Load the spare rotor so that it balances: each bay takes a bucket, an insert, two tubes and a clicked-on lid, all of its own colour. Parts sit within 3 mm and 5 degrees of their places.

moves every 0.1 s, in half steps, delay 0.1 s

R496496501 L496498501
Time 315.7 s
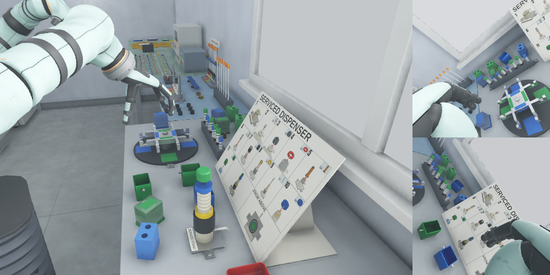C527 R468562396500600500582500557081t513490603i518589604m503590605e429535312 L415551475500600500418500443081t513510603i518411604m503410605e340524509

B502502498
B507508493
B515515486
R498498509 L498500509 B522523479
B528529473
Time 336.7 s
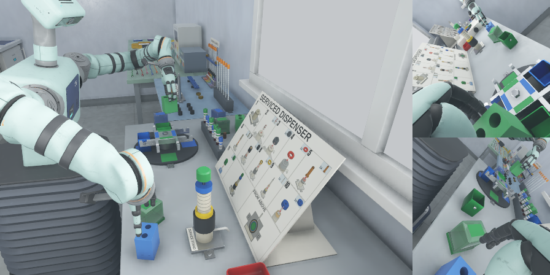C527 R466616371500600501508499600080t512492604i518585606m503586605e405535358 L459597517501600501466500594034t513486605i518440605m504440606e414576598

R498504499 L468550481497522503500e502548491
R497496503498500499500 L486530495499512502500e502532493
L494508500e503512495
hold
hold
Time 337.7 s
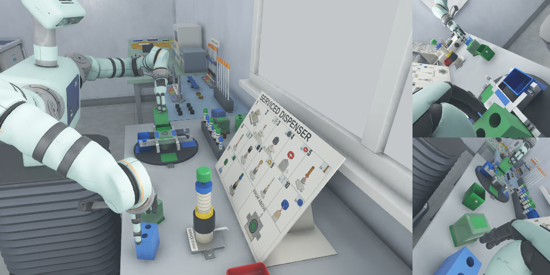C527 R466616371500600500509500600080t512492604i518585606m503586605e405536358 L455604515500600500476500597034t513486605i518440605m504440606e414583597

hold
hold
L502498499500502500500
L506502498
L504510499500502500500
L500518500
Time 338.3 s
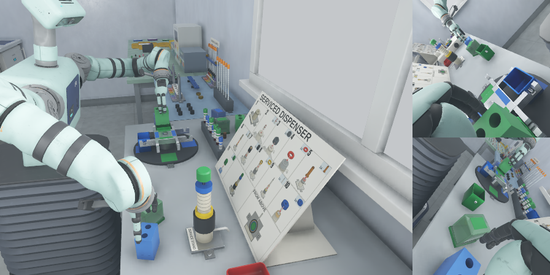C527 R466616371500600500509500600080t512492604i518585606m503586605e405535358 L456605514499600500477500597034t513486605i518440605m504440606e415584596

L499526502
L497534503499500498500t502482496m500507498
L496540501
L496540501
L498532501
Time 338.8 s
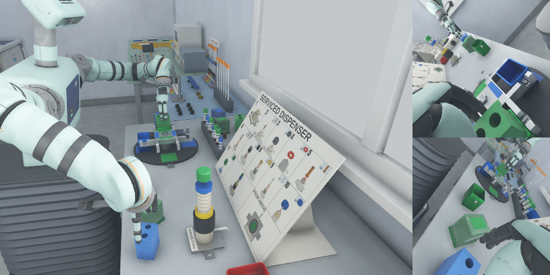C527 R466616371500600500509500600080t512492604i518585606m503586605e405535358 L456615514500600500478500598034t514486605i518440605m504440606e413590596

L498522501
hold
L497500503
hold
hold
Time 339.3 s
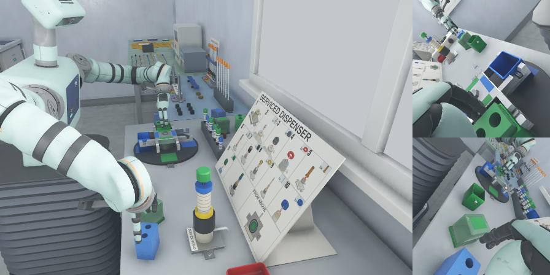C527 R466616371500600500509500600080t512492604i518585606m503586605e405535358 L456619514500600500478500598034t514486605i518440605m503440605e412592595

R499490502500482500500t500504501i500500499m500497500 Lt501487498i499508498m500505499
R499482502500460500500t500506501i500498500m500495500 L499498502t500496500i500503500m500502500
R499480502500444500500i500498499 Lt500501500i500499500m500499500
R497478503500432500500t500504500i500501499m500495500 L498496501t500501500
R499478504500428500500t500502499 L498492501t500501500i500498500m500498500
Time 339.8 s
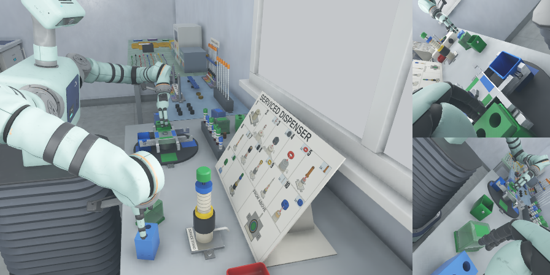C527 R466613371500600500476500597070t512498605i518579607m503582605e408543355 L456619514500600500478500598036t514488605i518439606m503439605e412592595

R499480504500428500500i500503498 L499484502t500502500i500497500m500497500
R499482504498430501500t501500500i500506498 L501460502501494502500t500505500i500493500m500493500
R498482507498432501500t500507501i500501500m500497500 L513440501499484502500t499510500i500488500m500488500
R498484509500432500500t500501500i500503498m501500500 L548434500497464505500t499513500i500485500m500484500
R498484509500434500500t500499500i500502499 L585442500496448509500t499512500i500486500m500485500
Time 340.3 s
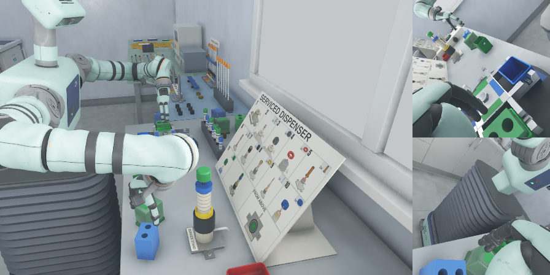C527 R466609372500600500421500561065t513502605i517580607m503578605e416558353 L459610514499600499469500595053t513495605i518429606m503430606e416584595

R500486508498436501500i500503498m500501500 L608460501494436510500t500507500e544472464
R500488508498438501500t500498500i500503498 L614480499492428508500
R500488508500438500500i500503498e522480515 L610492500491426506500
R498488509500438500500i500503498e519470516 L604496502491426504500
R498488509500438500500t500505500i500505499m500498500e516472514 L600498503488424503500
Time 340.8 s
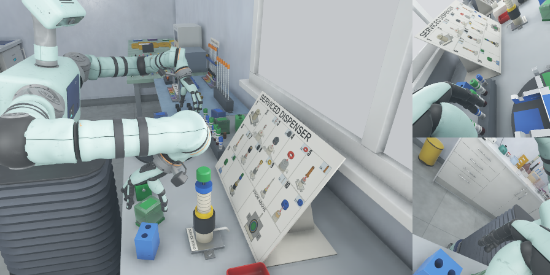C527 R467606374500600500400500505067t513500605i517579607m503579605e422554357 L488603513492599490419499558074t513504605i518418606m503418606e427578584

R499488511500438500500t500511501i500501500m500496500e512472513 L599498501488424503500
R501490510500436500500t501517500i500496501m500494500e509476512 L599500499488426501500
R503492510500436500500t500496500i501504499m500502500e506482509 L601502498489426499500
R503492510500436500500t500491499i501503498e502484506 L605506499489424497500
R501490510500436500500 L605516499488426495500
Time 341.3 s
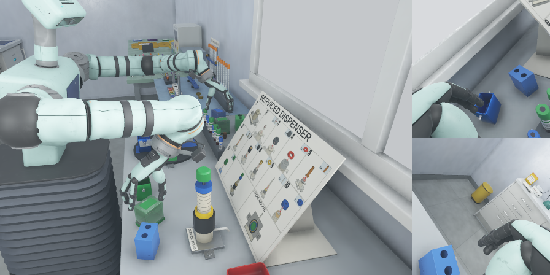C527 R468604376500600500415500447058t513508605i518581607m503576605e423548359 L517603512501597475400498492074t513504605i518418606m503417606e438574566

R501492512500436500500i500500499 L599536499490432492500
R502492514500434500500t500499500i500498500 L587554500492438492500
R501492512502432499500t500499500i500497500 L554560500496454493500
R501492512502430499500 L521556501498470494500
R502492516499428498500 L505534503
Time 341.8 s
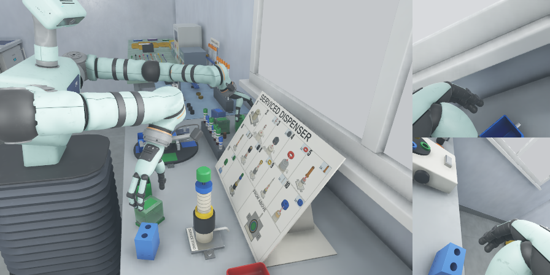C527 R470603379499600500465500406067t513500605i518580606m503579605e419546358 L540616512518594472419499442074t513504605i518418606m503417606e443576540

R502494516499426498500 L497512503501494498500
R502494516500426500500 L494500502501498498500
R504496514500426500500 L494498502
R504496514502426499500
R504496515502426499500
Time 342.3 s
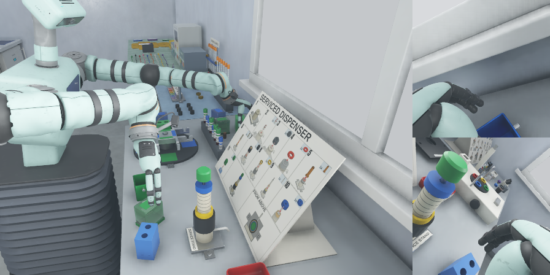C527 R471603383500600499535500406067t513500605i518579605m503579605e408546354 L540619512521594473421500438074t513504605i518418606m503417606e443577538

R504498515502426499500
R504498515500426500500
R503498518500428500500
R505498517502432499500e457510493
R504500515502440499500e467512494
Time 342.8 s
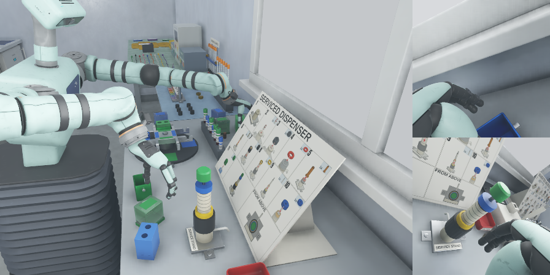C527 R473603387499600499587500451067t513500605i518579605m503579605e394547351 L540619512521594473421500438074t513504605i518418606m503417606e443577538

R503502512502450499500e476506496
R502502508502462499500e485506498
R502504506502470499500
R499502504502482499500
R499498502
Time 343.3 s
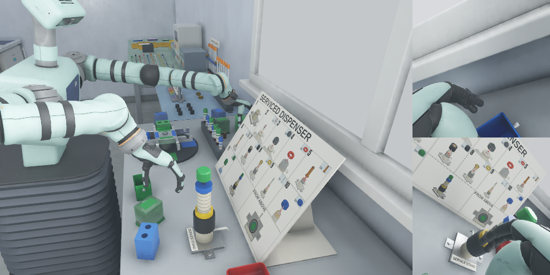C527 R474605390500600500599500489067t513500605i518579605m503579605e389549351 L540619512521594473421500438074t513504605i518418606m503417606e443577538

hold
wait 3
L494496502
L492496502
hold
hold
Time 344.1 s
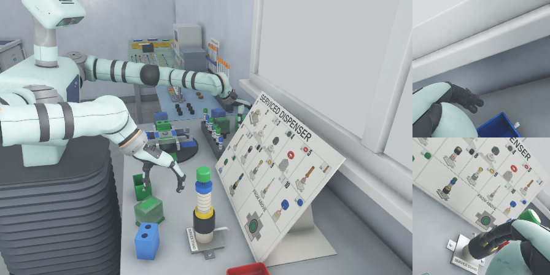C527 R474605390500600500599500490067t513500605i518579605m503579605e389549351 L540619512521594473421500438074t513504605i518418606m503417606e443577539

hold
R485496473 L496514499t500497500i500504500m500504500
R472500441 L494530500t500491500i500509500m500510500
R463516423 L492526502t500490500i500510500m500511500
R463534421 L494514502t499491499i500510499m500512499
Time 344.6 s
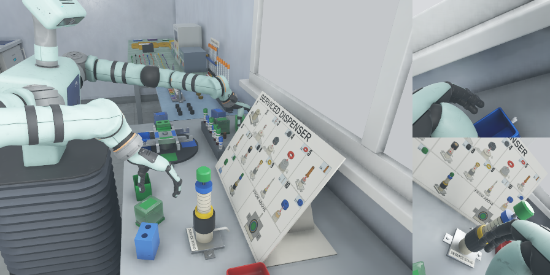C527 R471606381500600501599500490067t513500605i518579605m503579605e378550352 L540624512521594473421500438062t513499605i518424606m503423606e442580539

R473546445 Lt499492499i500510499m500512499
R488548476 L497500503t500491500i500511500m500511500
R497530495 Lt500490500i500505500m500498500
Lt501500500i499500500m500499500
L496492501t500493499i499503499m500502499
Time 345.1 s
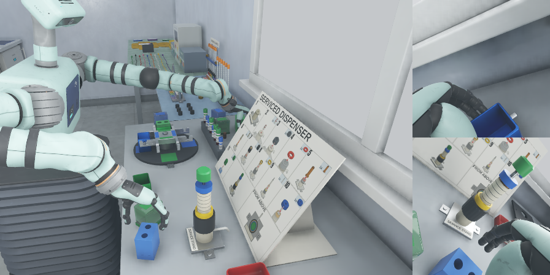C527 R466616371500600501599500490067t513500605i518579605m503579605e375550352 L540625512521594473421500438043t513490605i518435605m503434605e442580538

L494482502t501486498i499510499m500507499
L494458502500502500500t501481497i500513498m500508499
L490432503500506500500
L472404497500510500500t501480496i500514497m500508498e500462548
L451388494500514500500e495458567
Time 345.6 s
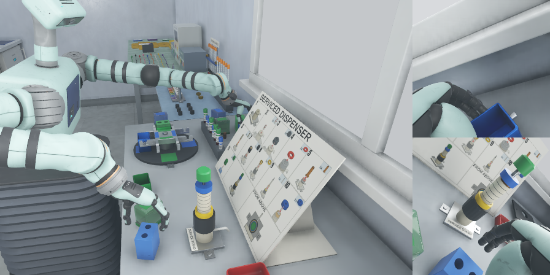C527 R466616371500600500599500490067t513500605i518579605m503579605e375550352 L539615511520594473419500441041t513489605i518435605m503435605e443575545

L421400490498518501500e487470584
L394422482498522501500e480482590
L379452480501524502500e475494585
L372476478501524502500e474500573
L368492477499524502500e472502565
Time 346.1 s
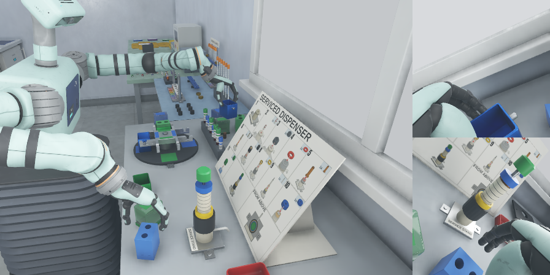C527 R466616371500600500599500490067t513500605i518579605m503579605e375550352 L514595507516594469410501457041t512489604i518436605m503436605e437570568

L368506477499522504500
L374526477501520504500
L389544480501518502500
L427552488499514502500
L464550495
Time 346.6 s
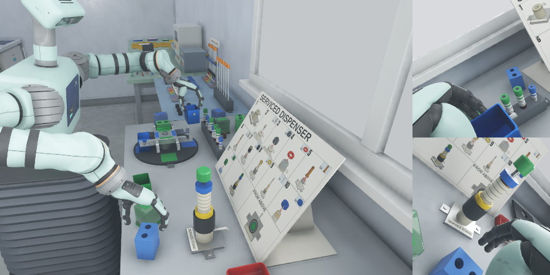C527 R466616371500600500599500490067t513500605i518579605m503579605e375550352 L480603501510594467403501475041t512489604i518436605m503436605e430575580

L485532498501504502500
L494510500501502502500
L496498501
hold
hold
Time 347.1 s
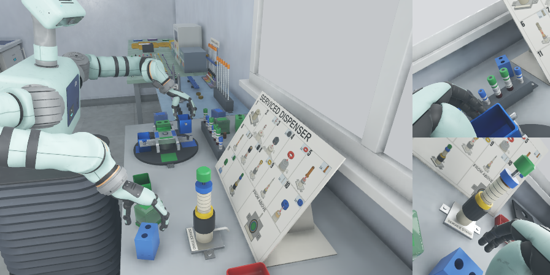C527 R466616371500600500599500490067t513500605i518579605m503579605e375550352 L479607500508594467403500476041t512489604i518436605m503436605e430577580

hold
L501496502
hold
hold
hold
L503498503499502498500
